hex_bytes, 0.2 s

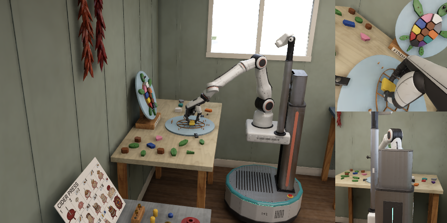R 190 970 2407, 1 100 0, -98 1 21, 17, tips 21 41 176, 22 94 177, 9 64 89, -14 61 80, -31 59 72. Base. Camera 1032, 0 35 94, 100 -1 0

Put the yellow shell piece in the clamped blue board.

8117D38528017FF7F2FC7800800800800800800800800800800800800800800800800800800
